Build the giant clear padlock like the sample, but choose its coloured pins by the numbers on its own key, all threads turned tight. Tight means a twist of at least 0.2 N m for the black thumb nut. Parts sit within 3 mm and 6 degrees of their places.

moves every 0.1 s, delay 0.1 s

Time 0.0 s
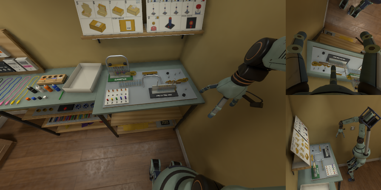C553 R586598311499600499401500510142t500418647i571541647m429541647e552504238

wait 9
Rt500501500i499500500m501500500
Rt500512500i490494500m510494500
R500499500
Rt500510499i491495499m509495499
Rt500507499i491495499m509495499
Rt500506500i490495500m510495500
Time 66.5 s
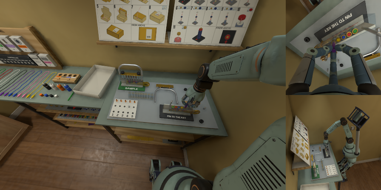C553 R570628328500600500461500592007t500490646i511506645m491505646e557511262

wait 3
R501502501
R502505501
R502509501
R500513500
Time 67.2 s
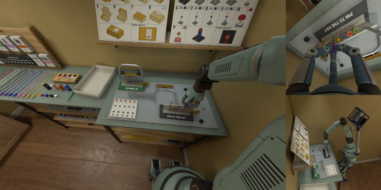C553 R570629328500600500461500592007t500490646i511506645m491505646e557511262

R499518500
R500520500
R500513500
hold
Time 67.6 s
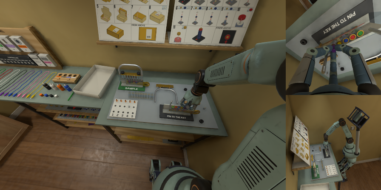C553 R570637328500600499461501592007t500490646i511506645m491505646e558513267

hold
hold
Rt500508496i490494495m511495494
Rt500503499i497498498m504498498
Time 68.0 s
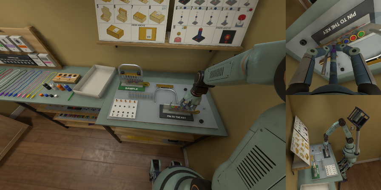C553 R570637328500600500461500592007t500490646i511506646m491505646e558514268

Rt500499500i501500500m499500500
Rt500497500i502502500m497501500
Rt500497500i502502500m497501500
hold
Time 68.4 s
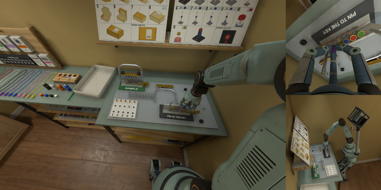C553 R570637328500600500461500592011t500487646i513507646m488506646e558513268

Rt500498500i501500500m498502500
Rt500497500i501500500m498502500
R500499500t500493500i505503500m494504500
R500492500t500482501i515509501m484509501
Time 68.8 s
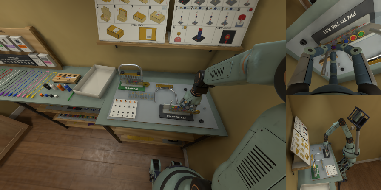C553 R570637328500600500461500592019t500483646i515508646m485509646e558513267

R499483501500501500500t500474501i523513501m477513501
R492476505500502500500t500479500i519511500
R484472511500503500500
R472471519500505500500
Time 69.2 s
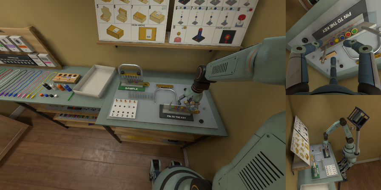C553 R568629330500600500463500593066t500458647i535520647m465520647e557512264

R461472525500507501500
R453477529500508501500
R449484529500509500500
R448492528500510500500
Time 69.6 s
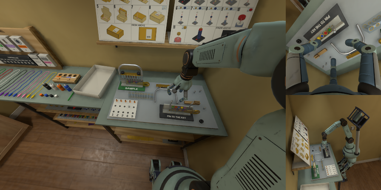C553 R551618341501600500473501596071t500456646i538522646m462522647e553512265

R446498528501511501500
R446506528501511501500
R447512526500510501500
R448518524500510501500
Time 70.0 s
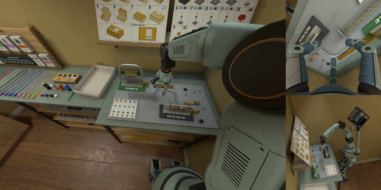C553 R524619355501600499491501600071t500456646i538522646m462522647e543520278

R450523523501510501500
R451529521501509501500
R454534519501508501500
R462536515501506501500
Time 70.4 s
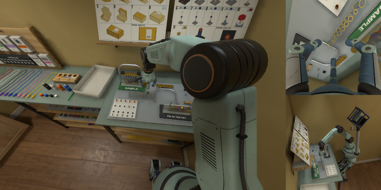C553 R503631364501600499505501600071t500456646i538522646m462522647e532532291

R472535511501505501500
R485529506
R495522502500501501500
R499511501
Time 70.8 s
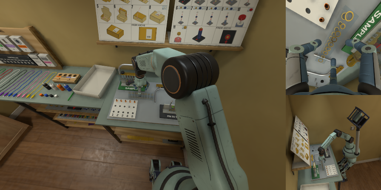C553 R495642367501600500510500600071t500456646i538522646m462522647e527539296

hold
R500500500
hold
hold
R502506500t500505500i496498500m505497499
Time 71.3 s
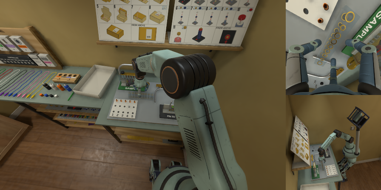C553 R495644367500600500510500600071t500456646i538522646m462522647e526541297

R503513499500501500500
R502515499t500505500i496498500
R501513500t500505500i496498500m504498500
R500508500t500505500i496498500
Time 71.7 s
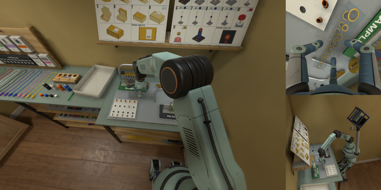C553 R495649367500600500511500599062t500462646i534520646m467520646e526542298

R500503499t500505500i496498500m503498500
Rt500505500i496498500m503497500
Rt500499500i501500500m503497500
Rm504497500
Rm504496500
R500500500m504496500
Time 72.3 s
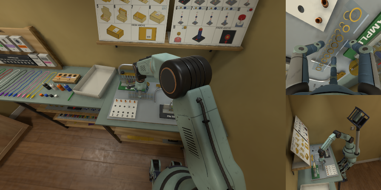C553 R495650366500600500511500599057t500464647i532519647m470519647e526543298

Rt500502499i498498499m502498499
Rt500507498i493495498m506495497
Rt500510498i488493497m511492496
Rt500511498i488493497m512492496
Rt500511497m510491496
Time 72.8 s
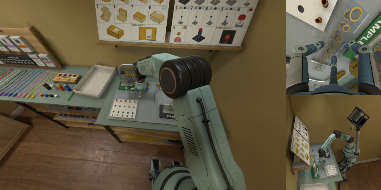C553 R495650366500600500511500599048t500466646i526517645m475517646e526543298

Rt500512497i494493498m508491497
R500498500i496493498
R500491500t500511497i496492498m506490497
R501480499
R508466496
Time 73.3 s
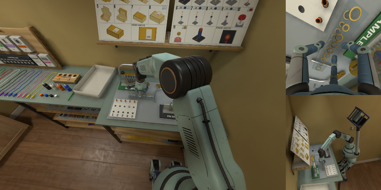C553 R495649366500600499511501599047t500466647i525517645m477517646e526543298

R516456492
R526450487i497493498m505490497
R534452481
R541456478
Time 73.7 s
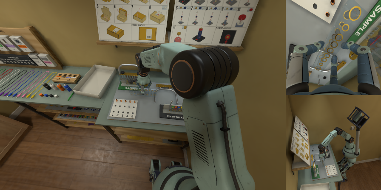C553 R502632363500600500511500599047t500465647i525516645m476516646e532532290

R545461476
R548467474i498492498m504489497
R550472473500501500500i493494497m508493496
R552477472
